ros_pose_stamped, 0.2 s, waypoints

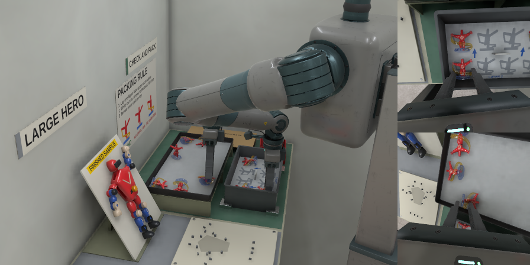R 480 -21 104, -12 21 -97, 46 -86 -24, 29. L 294 -115 65, 0 0 -100, 46 -89 0, 48. Base. Camera -278 1175 907, 51 -75 -41, -82 -57 2
right_pose: {position: {x: 0.4802, y: -0.0208, z: 0.1037}, orientation: {x: -0.963, y: -0.241, z: 0.030, w: 0.118}}
right_gripper: {position: 0.0293}
left_pose: {position: {x: 0.2936, y: -0.1154, z: 0.0648}, orientation: {x: -0.971, y: -0.239, z: -0.001, w: 0.002}}
left_gripper: {position: 0.0481}
base: {forward: 0.0000, left: 0.0000, turn_left: 0.000}

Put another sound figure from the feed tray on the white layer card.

right_pose: {position: {x: 0.4796, y: -0.0194, z: 0.0980}, orientation: {x: -0.963, y: -0.241, z: 0.029, w: 0.118}}
left_pose: {position: {x: 0.2929, y: -0.1153, z: 0.0596}, orientation: {x: -0.971, y: -0.240, z: -0.001, w: 0.002}}
left_gripper: {position: 0.0450}
